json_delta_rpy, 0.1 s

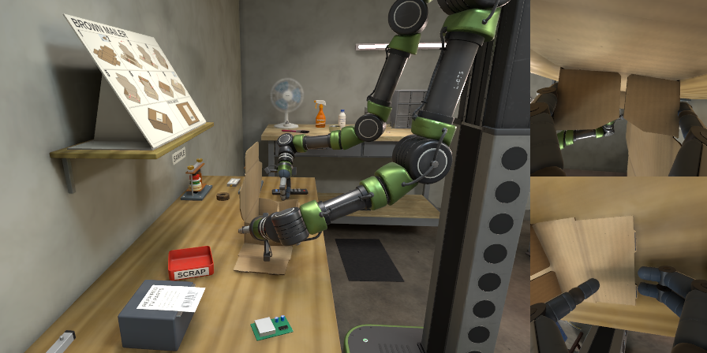R 491 -253 21, 2 24 -97, -8 -97 -24, 47, tips 0 -33 130, 12 32 131, -12 31 131. L 524 93 41, -3 -86 -50, 100 -3 0, 126, tips 0 87 137, 12 -79 143, -12 -83 139. Base. Camera 453 1033 498, 8 -96 -28, -100 -8 -1

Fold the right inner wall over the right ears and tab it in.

{"right": {"position": {"x": -0.5, "y": 0.0, "z": 0.4}}}
